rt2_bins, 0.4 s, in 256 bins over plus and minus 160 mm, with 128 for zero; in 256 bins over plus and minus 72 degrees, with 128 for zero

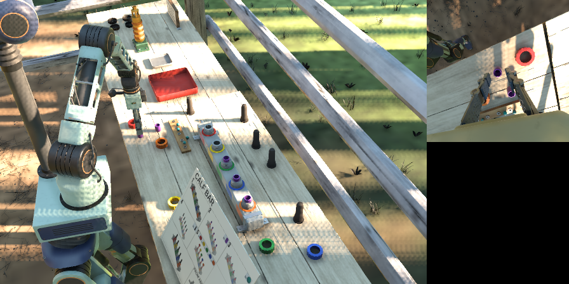R 211 484 55, 0 0 -100, 0 100 0, 42. Base. Camera 291 -1075 1268, 11 75 -65, 98 -19 -5

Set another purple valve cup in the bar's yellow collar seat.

0 128 128 120 128 128 128 178 128 128 128
